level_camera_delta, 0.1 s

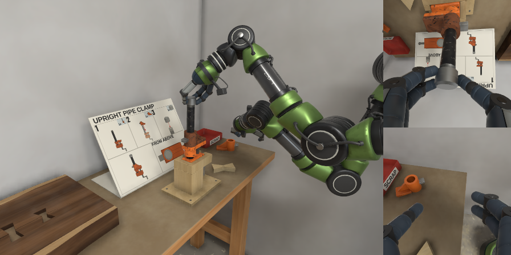R 249 383 993, 35 63 69, 91 -7 -40, 74, tips 0 -46 145, 12 45 147, -12 45 147. L 0 185 801, -39 79 47, -76 1 -65, 27, tips 0 22 144, 12 -22 146, -12 -21 146. Base. Camera 528, 0 33 94, 100 -1 0

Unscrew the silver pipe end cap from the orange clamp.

R500500500500500500501t500500500i500499500m500499500 L502499502499445500485t500484494i500514496m500511496 B500500500
